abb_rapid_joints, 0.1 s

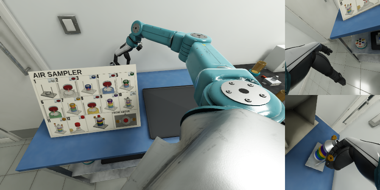R joints 89 66 -79 65 109 -63 -41, 571 -464 1000, 0 0 -100, 82 57 0, 27, tips 15 26 124, 21 68 125, 3 68 126. L joints 5 10 -13 144 0 -106 16, 365 196 892, -6 0 -100, -100 0 6, 96, tips 15 12 123, 21 -106 124, 4 -106 125. Torso joints 305. Base. Head -53 46. Camera 119 -64 1361, 42 -55 -72, -80 -61 0
T_ROB_R: MoveAbsJ [89.1,65.6,-78.5,65.0,108.8,-62.6,-41.4], vmax, fine, tool0;
T_ROB_R: g_MoveTo 27.0;
T_ROB_R: Set_thumb [14.9,25.7,124.2];
T_ROB_R: Set_index [21.1,67.9,125.0];
T_ROB_R: Set_middle [3.5,67.6,125.7];
T_ROB_L: MoveAbsJ [4.6,10.0,-12.5,143.8,0.4,-106.4,16.0], vmax, fine, tool0;
T_ROB_L: g_MoveTo 96.0;
T_ROB_L: Set_thumb [15.1,12.0,123.1];
T_ROB_L: Set_index [21.2,-105.7,124.2];
T_ROB_L: Set_middle [4.1,-106.2,125.3];
Set_torso [304.7];
Set_base [0.0,0.0,0.0];
Set_head [-52.7,45.9];

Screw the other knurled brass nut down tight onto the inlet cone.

T_ROB_R: MoveAbsJ [89.0,65.0,-78.3,64.0,109.3,-63.6,-43.1], vmax, fine, tool0;
T_ROB_R: g_MoveTo 27.3;
T_ROB_R: Set_thumb [14.9,26.0,124.2];
T_ROB_R: Set_index [21.1,68.0,125.0];
T_ROB_R: Set_middle [3.5,67.2,125.6];
Set_base [0.0,0.1,0.0];
